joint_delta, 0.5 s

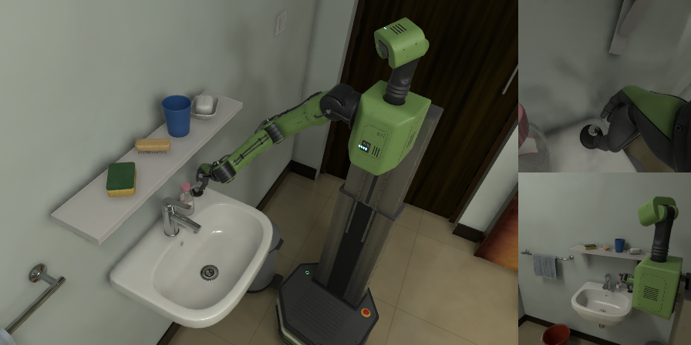R joints -6 45 92 -100 131, 339 -571 984, 18 -28 -94, -60 -79 12, 36, tips 15 22 124, 21 72 125, 4 73 125, -12 73 122. Torso joints 895. Camera 1180 315 2164, -60 -43 -67, -62 78 7

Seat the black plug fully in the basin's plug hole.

R526483417581481499t500500500i500500500m500500500r500500500
